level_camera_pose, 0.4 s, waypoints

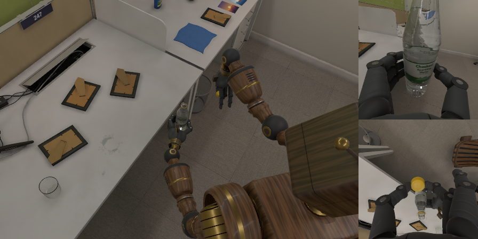R 294 1051 896, 0 100 0, 29 0 -96, 24, tips 0 -22 144, 23 78 146, 0 19 146, -23 78 146. L 123 1223 841, 21 14 97, 98 0 -21, 53, tips 0 37 144, 23 -34 146, 0 -33 146, -23 -33 146. Camera 2086, 8 82 57, 100 -9 0
R573763474500600500529500404024t500500500i500500500m500500500r500500500 L531806460521514597598500479053t500500500i500500500m500500500r500500500

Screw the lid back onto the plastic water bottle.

R574763474500600500529500404009t500528487m500459476 L555806467549514586587500450038t500470491i500516497m500516497r500516497
